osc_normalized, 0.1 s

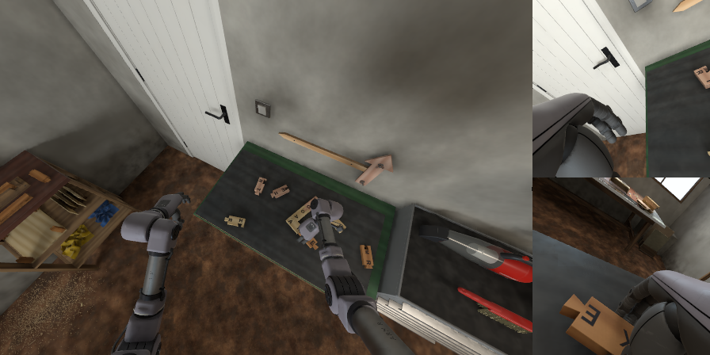R 365 -203 922, 0 0 -100, -62 79 0, 40, tips 15 19 124, 23 74 125, 5 74 125, -12 43 56, -28 40 51. L 429 329 1151, 0 0 -100, -100 0 0, 66, tips 15 -6 124, 24 -87 125, 5 -87 125, -11 -40 66, -27 -38 59. Base. Head 0 63. Camera 223 0 1846, 45 0 -89, 0 -100 0

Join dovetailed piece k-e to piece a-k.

[0.004, -0.002, -0.011, 0.000, 0.000, 0.000, 0.49, 0.000, 0.000, 0.000, 0.000, 0.000, 0.000, 0.000, 0.000, 0.000, 0.000, 0.000, 0.000, 0.000, 0.000, 0.000, 0.000, 0.000, 0.000, 0.000, 0.000, 0.000, -0.37, 0.000, 0.000, 0.000, 0.000, 0.000, 0.000, 0.000, 0.000, 0.000, 0.000, 0.000, 0.000, 0.000, 0.000, 0.000, 0.000, 0.000, 0.000, 0.000, 0.000]
